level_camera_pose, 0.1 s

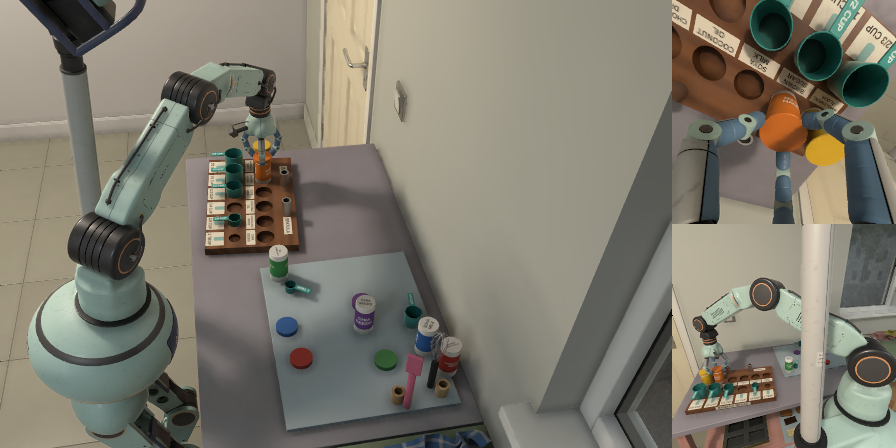R -172 1233 1644, 0 100 0, -11 0 99, 46, tips 0 -31 145, 26 15 145, -29 15 145. Base. Camera 1344, 3 67 74, 100 -4 0
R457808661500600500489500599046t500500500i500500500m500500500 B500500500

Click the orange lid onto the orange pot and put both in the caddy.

R457810661500600500489500599031t500527488i468482481m534480480
